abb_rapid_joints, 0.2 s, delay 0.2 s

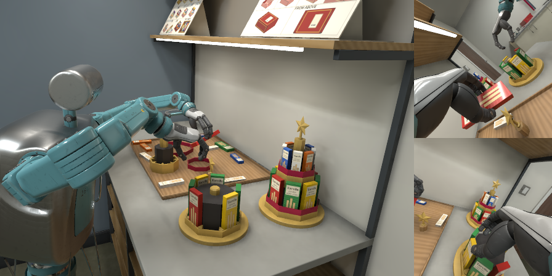R joints 141 40 -95 122 74 -69 98, 527 -63 212, 19 35 -92, 98 -4 19, 36, tips 15 21 125, 21 72 126, 4 72 125. L joints 112 70 -80 108 118 -40 -27, 574 210 182, 35 -37 -86, -46 74 -50, 40, tips 15 -17 124, 21 -72 125, 4 -73 125. Torso joints 160. Base. Camera 527 -943 568, 5 95 -32, 100 -4 3
T_ROB_R: MoveAbsJ [141.1,40.2,-95.4,122.5,74.1,-68.8,98.0], vmax, fine, tool0;
T_ROB_R: g_MoveTo 35.9;
T_ROB_R: Set_thumb [14.8,21.2,124.5];
T_ROB_R: Set_index [21.3,72.1,126.0];
T_ROB_R: Set_middle [4.3,72.1,125.4];
T_ROB_L: MoveAbsJ [112.2,70.2,-79.9,108.2,117.8,-39.8,-27.0], vmax, fine, tool0;
T_ROB_L: g_MoveTo 40.3;
T_ROB_L: Set_thumb [15.0,-17.0,124.2];
T_ROB_L: Set_index [20.6,-71.9,124.9];
T_ROB_L: Set_middle [3.9,-72.7,124.6];
Set_torso [160.0];
Set_base [0.0,0.0,0.0];

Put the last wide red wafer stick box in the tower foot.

T_ROB_R: MoveAbsJ [137.3,46.7,-92.1,122.0,80.0,-57.4,76.1], vmax, fine, tool0;
T_ROB_R: g_MoveTo 36.3;
T_ROB_R: Set_thumb [14.8,21.3,124.5];
T_ROB_R: Set_index [21.3,72.2,125.9];
T_ROB_R: Set_middle [4.3,72.2,125.3];
T_ROB_L: MoveAbsJ [110.3,68.2,-73.5,114.3,125.8,-43.5,-40.0], vmax, fine, tool0;
T_ROB_L: g_MoveTo 25.7;
T_ROB_L: Set_thumb [15.3,-27.9,122.7];
T_ROB_L: Set_index [20.4,-64.7,123.3];
T_ROB_L: Set_middle [4.1,-69.6,123.9];
